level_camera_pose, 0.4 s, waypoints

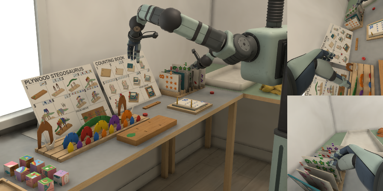R 292 528 2300, -67 51 55, 63 -1 78, 0, tips 13 34 104, 21 44 106, 5 44 105, -8 34 48. L -38 369 1777, 0 100 -1, 22 -1 -98, 81, tips 13 10 103, 18 -89 104, 3 -89 105, -11 -90 102. Base. Camera 694, 0 30 96, 100 0 0
R573632825433551555563499578000t500500500i500500500m500500500r500500500 L491592694500600499522499402081t500500500i500500500m500500500r500500500 B500500500

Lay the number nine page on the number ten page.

R573626825433551554562500578000t502516493i497491496m499492496r499502499 L491592694500600501521501402081 B500500501
